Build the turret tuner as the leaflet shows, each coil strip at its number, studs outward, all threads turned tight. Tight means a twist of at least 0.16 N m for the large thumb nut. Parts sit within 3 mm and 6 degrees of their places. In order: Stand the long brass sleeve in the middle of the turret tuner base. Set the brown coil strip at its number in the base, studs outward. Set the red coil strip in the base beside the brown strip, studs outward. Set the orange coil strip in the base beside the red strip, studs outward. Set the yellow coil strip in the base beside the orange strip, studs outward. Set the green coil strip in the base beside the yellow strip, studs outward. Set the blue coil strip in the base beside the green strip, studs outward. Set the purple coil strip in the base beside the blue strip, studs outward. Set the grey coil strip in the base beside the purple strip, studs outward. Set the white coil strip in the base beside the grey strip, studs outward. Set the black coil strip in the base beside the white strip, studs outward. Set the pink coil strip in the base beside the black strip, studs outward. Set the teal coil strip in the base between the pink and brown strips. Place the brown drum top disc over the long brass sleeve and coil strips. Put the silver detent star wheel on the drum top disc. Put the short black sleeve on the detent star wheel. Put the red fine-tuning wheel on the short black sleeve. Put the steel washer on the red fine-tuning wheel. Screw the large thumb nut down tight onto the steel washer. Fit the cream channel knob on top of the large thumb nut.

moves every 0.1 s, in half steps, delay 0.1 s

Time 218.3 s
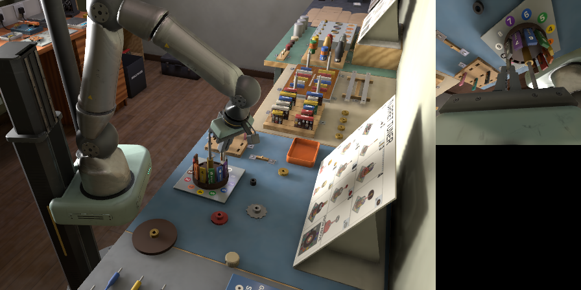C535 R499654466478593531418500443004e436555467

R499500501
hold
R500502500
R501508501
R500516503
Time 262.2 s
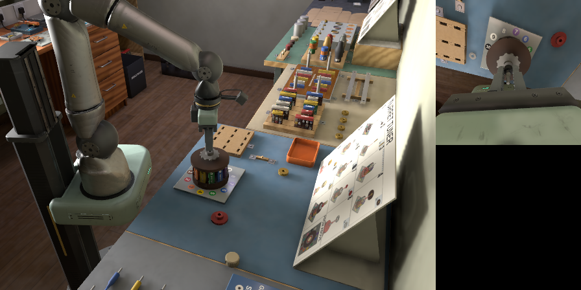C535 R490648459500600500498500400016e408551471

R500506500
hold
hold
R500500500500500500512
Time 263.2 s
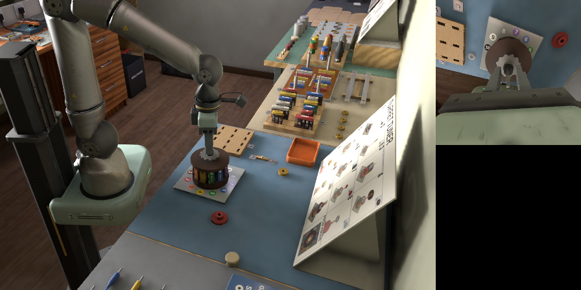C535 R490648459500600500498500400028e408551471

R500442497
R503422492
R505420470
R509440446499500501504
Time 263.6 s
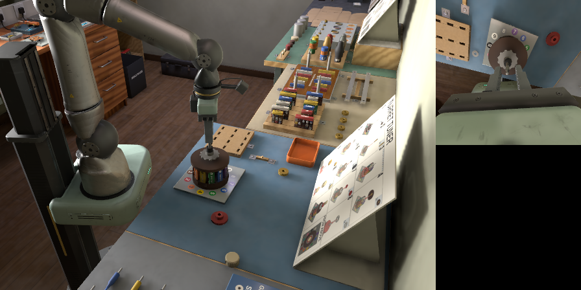C535 R490634458500600500498500400028e404551471

R511498431
R514556425500500500507
R514584425
R511588428500500500510
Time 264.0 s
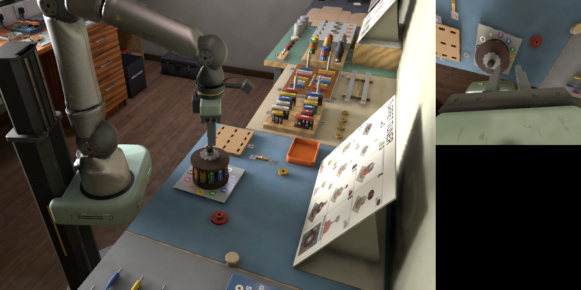C535 R493638442500600500498500400035e413551469

R511588428
R511586431
R509582438
R508574448
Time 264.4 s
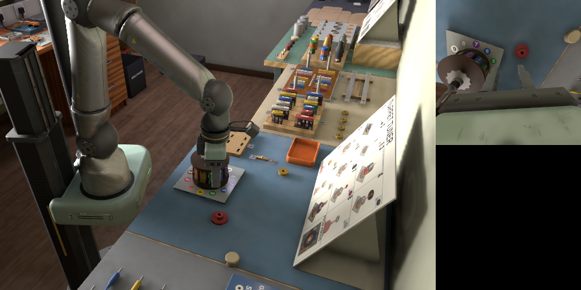C535 R495657427500600501498501400038e428553463

R506556466
R503536483
R500516494
hold
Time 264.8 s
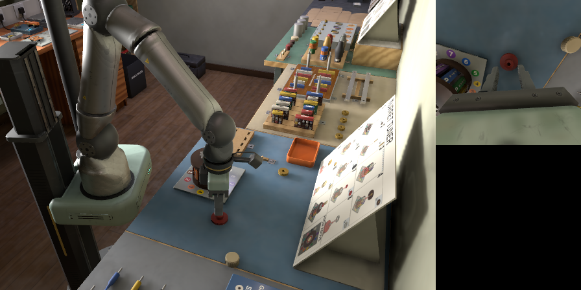C535 R496668420500600501498501400038e435555460

hold
hold
R501512501
R501526501
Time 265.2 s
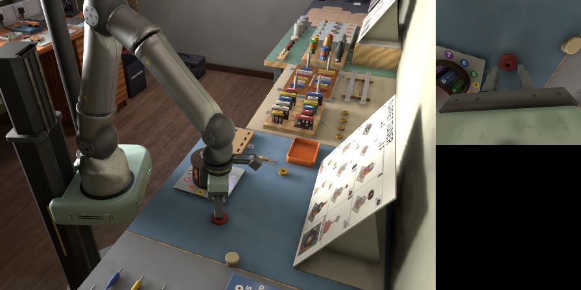C535 R496668420500600500498500400038e435555460

R503530500
R501526501
R500516500
R500506500
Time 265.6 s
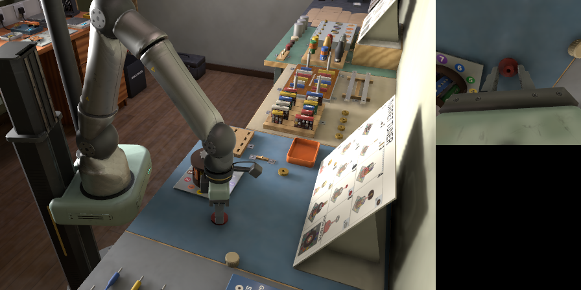C535 R496674420500600500498500400038e439557459

R500500500499502499500
R499500501499502499477
R500500500500500500500
hold
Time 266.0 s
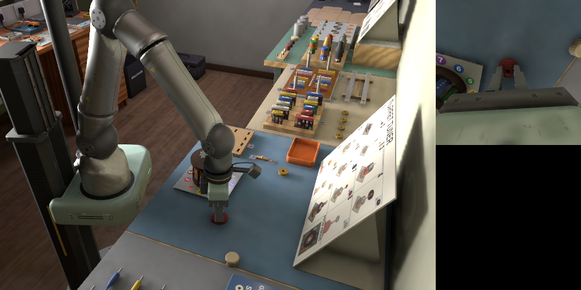C535 R496674421500600500498500400020e439557459

hold
hold
hold
R499486501
R499468504
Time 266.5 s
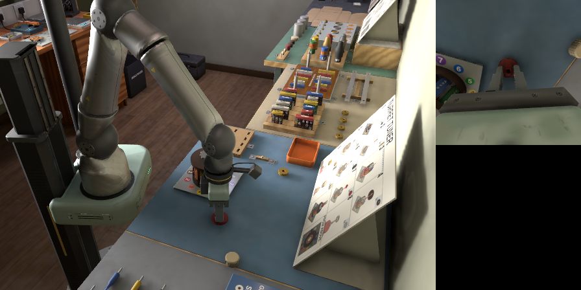C535 R496674421500600500498500400020e438556459

R498440513
R497418525
R492408544
R489408561
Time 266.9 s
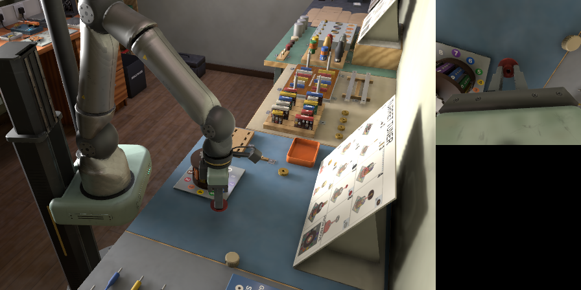C535 R496659425501600500498500400020e426553464

R488414573
R486418578
R486420580
R486422580
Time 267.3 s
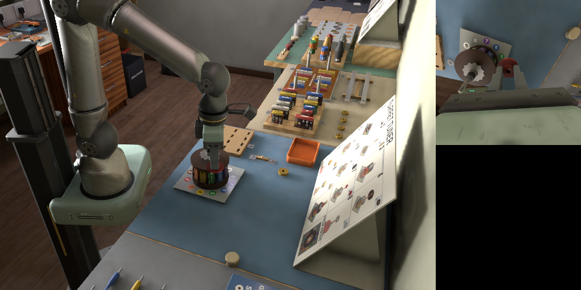C535 R493640441501600500498500400020e410551469

R488438582
R488460576
R492492549
R497516523
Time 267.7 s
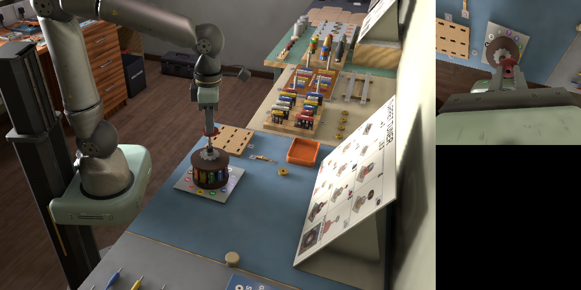C535 R490629457501600499498499400020e403552471

R501516507
hold
hold
hold
hold
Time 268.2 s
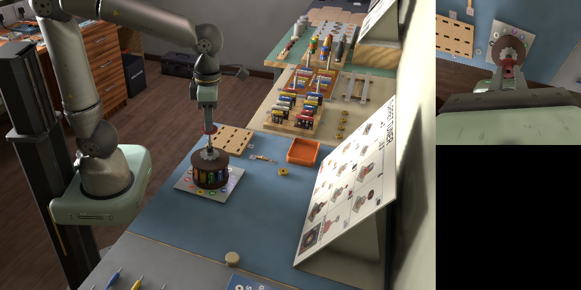C535 R490631459500600500498500400020e403552471

R499508499
R497516500
R500528500
R500538500
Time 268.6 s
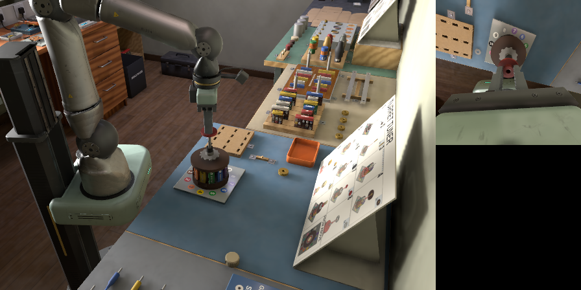C535 R490634459500600500498500400020e403552471

R500544500
R500542500
R500532500
R500518500
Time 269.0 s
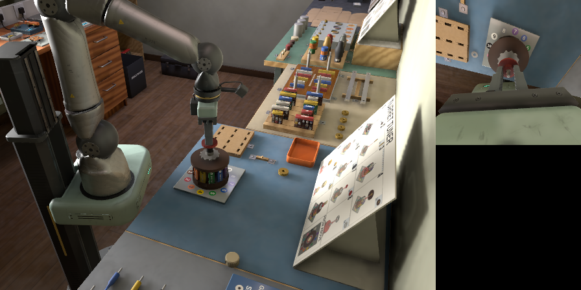C535 R490643459500600500498500400020e406551471

R500508500
hold
hold
R500500500500500500511
hold
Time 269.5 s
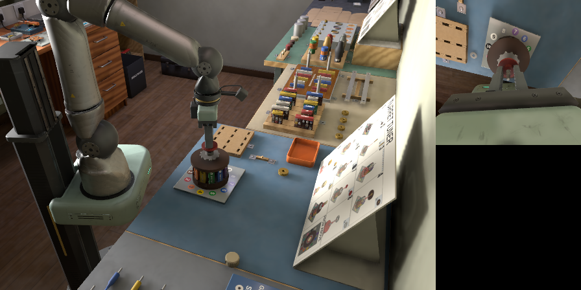C535 R490644459500600500498500400020e407551471

hold
R500500500
R500494500
R500480500
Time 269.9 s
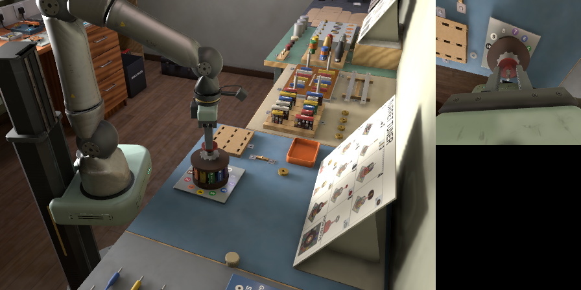C535 R490644459500600500498500400031e406551471

R500456503500492500500
R499432507500480500500
R500438525500468500503
R502474554500454500500
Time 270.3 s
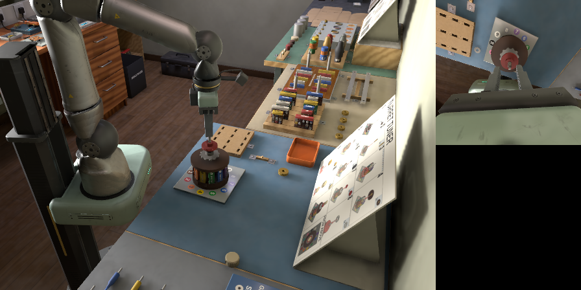C535 R490632462501600500512500401033e402552471

R502518568499444501500
R501554566500440500500
R501572561501436501504
R501578558500436500500
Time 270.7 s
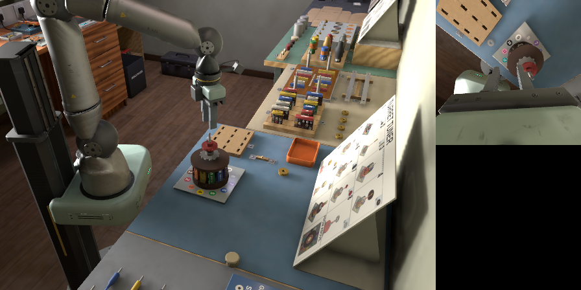C535 R490639475500600500549500413038e403551471

R499580557500438500500
R499584551500440500500
R501586544501446499503
R501584533501456499500
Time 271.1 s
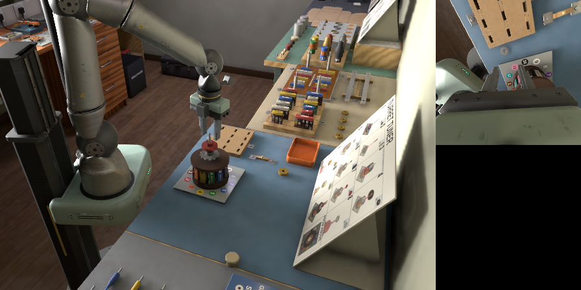C535 R490657487500600499584500446041e413551472

R500572520500470500500
R500550508500484500500
R500526503501494499500
R500510500500498500500
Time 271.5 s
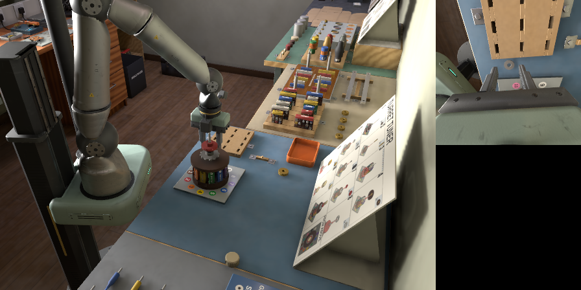C535 R490672491500600500593500464041e425553474

hold
hold
hold
R501508499
R501518499
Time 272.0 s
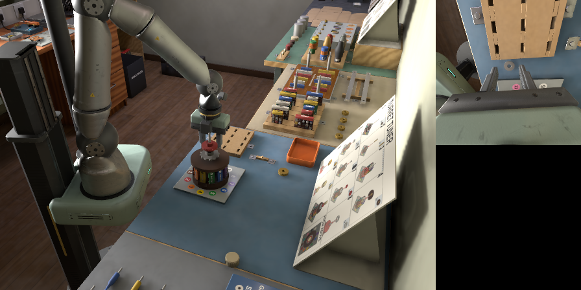C535 R490672491500600500593500464041e425553474

R501522499
R501520499
R501512499501500499500
hold
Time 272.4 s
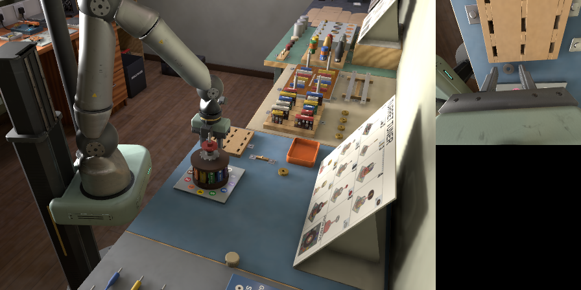C535 R491676490500600500593500464041e429553475

hold
R500500500500500500476
hold
hold
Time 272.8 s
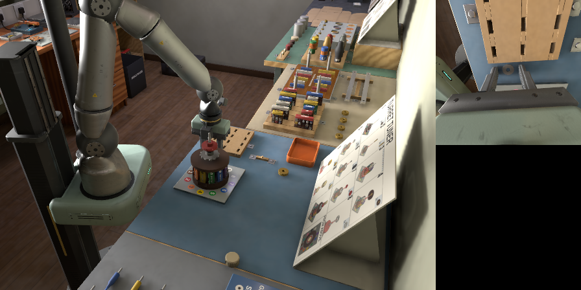C535 R491677490500600500593500464022e429553475

hold
hold
hold
R500502500500500500524
hold
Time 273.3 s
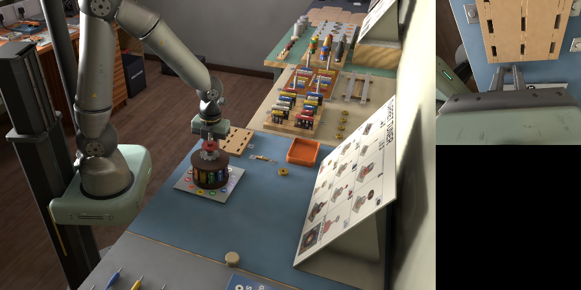C535 R491676490500600500593500464023e429553475

hold
hold
R500494500
R500484500
R500478500
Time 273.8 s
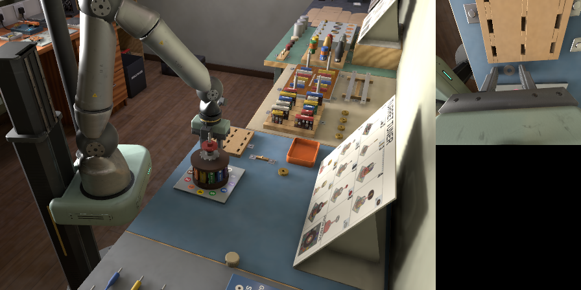C535 R491676490500600500593500464041e429553475

R500476500
R501480501
hold
hold
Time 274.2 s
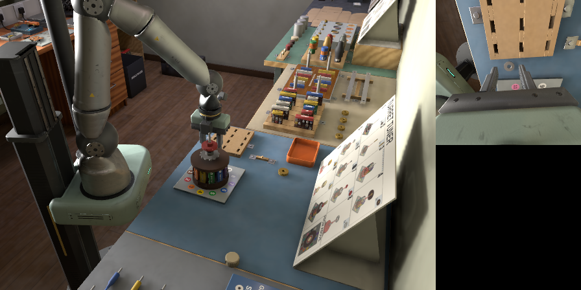C535 R491671490500600500593500464041e425553474

hold
R500510497
R501522496
R501526499
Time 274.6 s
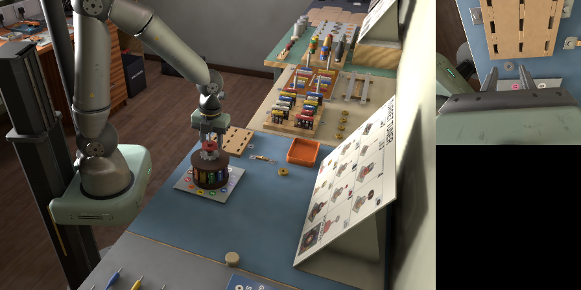C535 R491673490500600500593500464041e427553474

R500522500
R500514500
hold
hold
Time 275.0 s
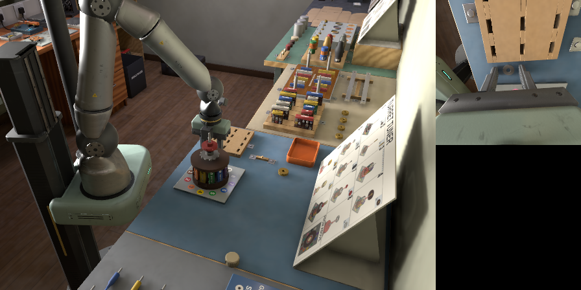C535 R491677490500600500593500464041e429553475

R500500500500500500476
hold
hold
hold
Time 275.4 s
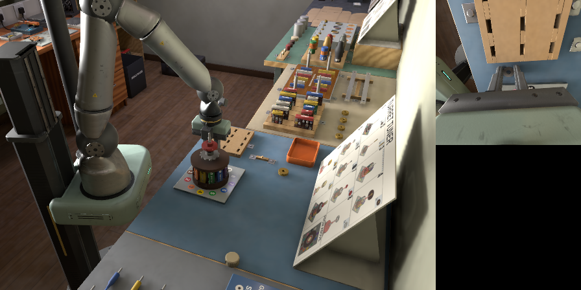C535 R491677490500600500593500464021e429553475

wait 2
R500484497
R500464494
R500436480
R500414463
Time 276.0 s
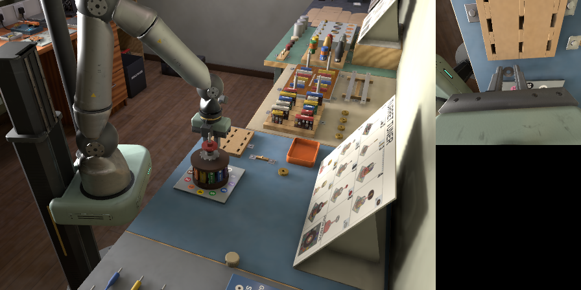C535 R491671489500600500593500464021e423552473

R499400448
R499398439
R498398435
R498400432
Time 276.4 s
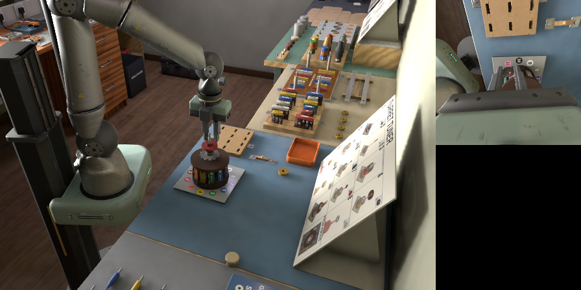C535 R491649477501600501593500464021e407551471

R499410431
R499426434
R501468455
R500510477
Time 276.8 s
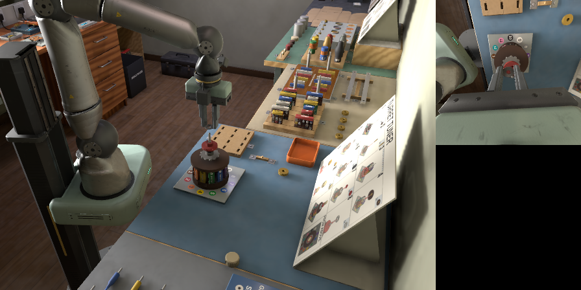C535 R490632464501600501593500464021e402552470

R502518490
hold
hold
hold
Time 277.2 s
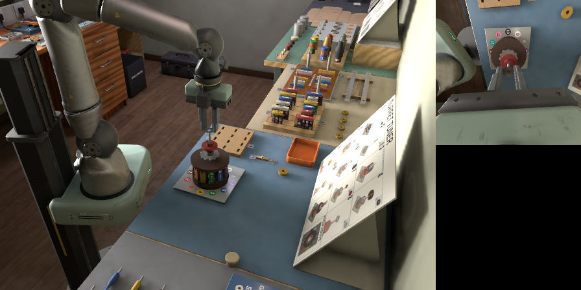C535 R490633460500600500593500464021e403552470

R500508500
R500518500
R500530500
R500538500
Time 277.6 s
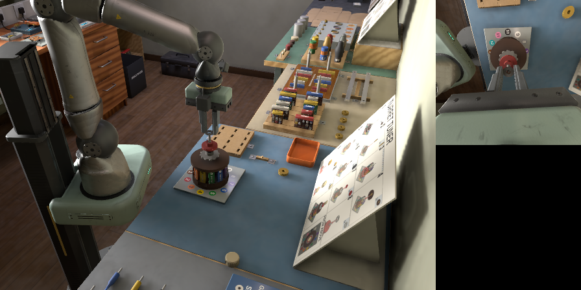C535 R490636460500600500593500464021e404551470

R500532500
R500520500
R500510500
hold
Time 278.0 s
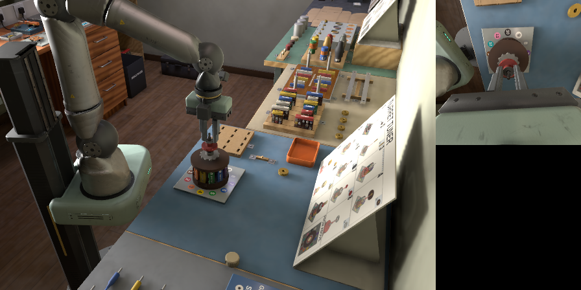C535 R491642460500600500593500464021e406551470

hold
R500500500500500500512
hold
hold
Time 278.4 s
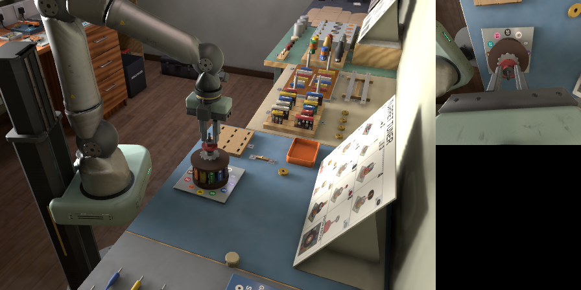C535 R490642460500600500593500464033e406551470

hold
R500498500
R500486500
R501470501500498500500
R516448502500492500500
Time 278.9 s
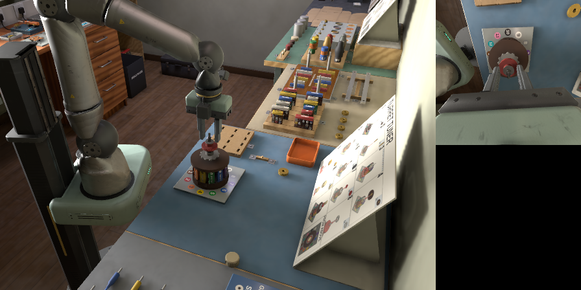C535 R490640460500600500593500464033e406551470

R535438505500486500503
R565478506500478500500
R589526511499472501506
R597556511499468501500
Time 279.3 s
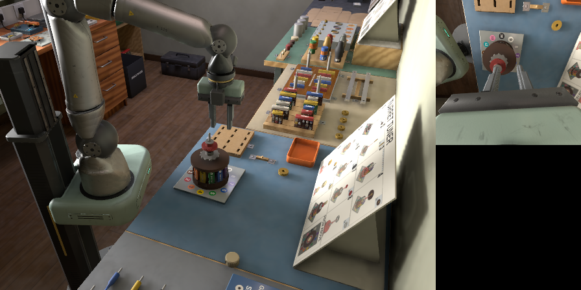C535 R504634462500600500598500480033e417552470

R592566511501464499510
R589570508501462499500
R589572508499462499503
R590572510500462497500
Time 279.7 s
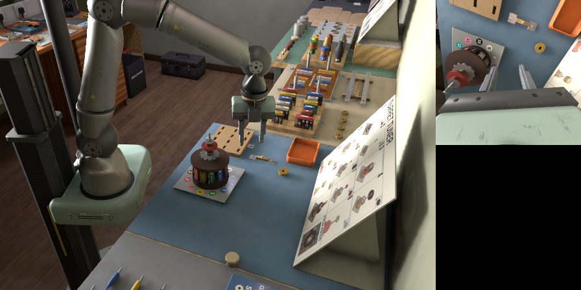C535 R522647464499600500600501504046e435555470

R588572509501466499500
R581570508500472500500
R569564508500478497500
R544550505500488497500
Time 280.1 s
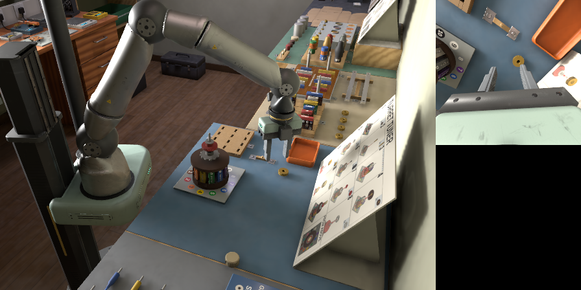C535 R540663466499600500596501528046e457564470

R521534502
R508516500499498499500
hold
hold
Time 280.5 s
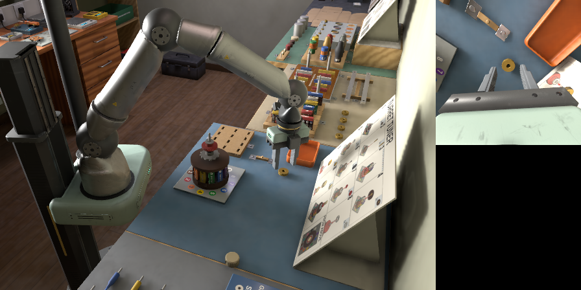C535 R545669466500600499595500532046e464569470

hold
hold
R500514500
R501526499
R501532499
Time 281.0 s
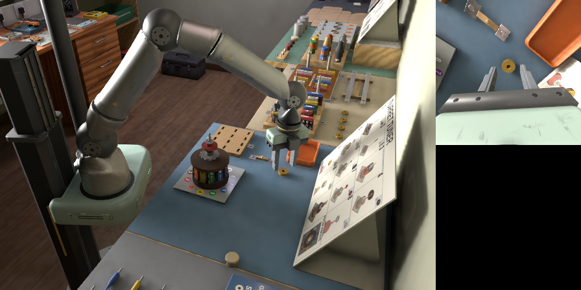C535 R545672466500600499595500532046e465569470

R500528500501500499500
R500516500
hold
hold
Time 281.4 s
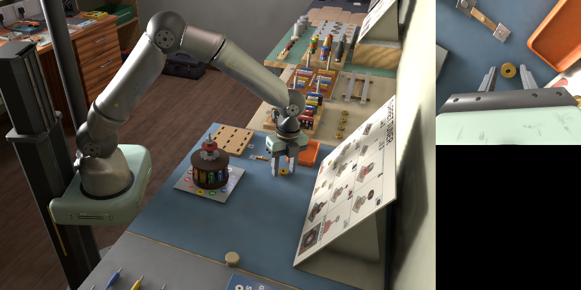C535 R545676466501600500595499532046e467570469

R500500500500500500477
hold
hold
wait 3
R499488501
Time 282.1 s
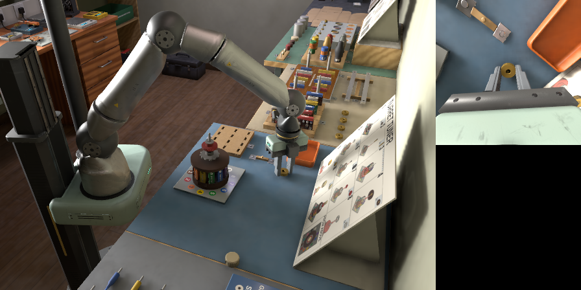C535 R545676466501600500595499532028e467570469

R494470500
R477448497500498500500
R455432494501496501500
R434424492500494500500
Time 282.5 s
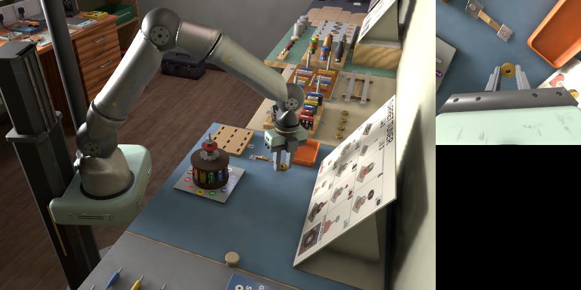C535 R541667465501600500594499533028e459565469

R422424489499492501500
R415426488500492503500
R414428489501492501500
R412428491500490500500
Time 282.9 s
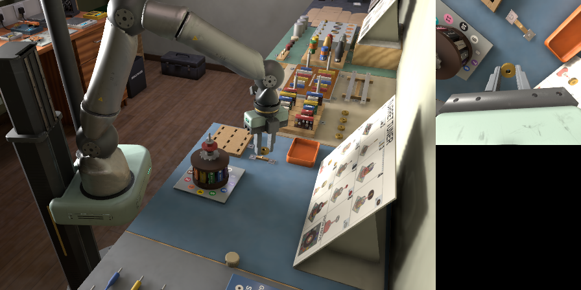C535 R524651463500600500592500538028e437555469

R414428489499490501500
R412430488500492503500
R412434488501492501500
R414450489501492501500
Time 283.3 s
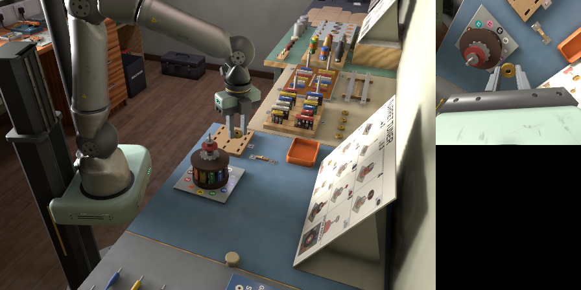C535 R504635461501600500589499545028e414551470

R421470491
R449496494499498501500
R480516497
R497516500
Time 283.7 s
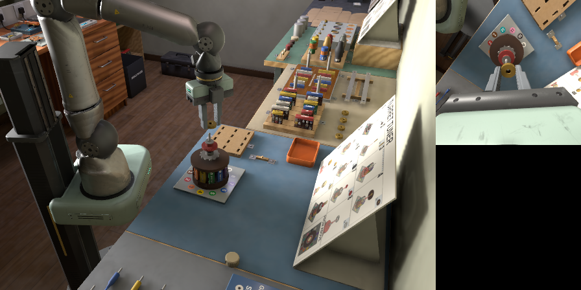C535 R490630459501600500588499548028e403552471

hold
R500500500
hold
R500502500
R500506500
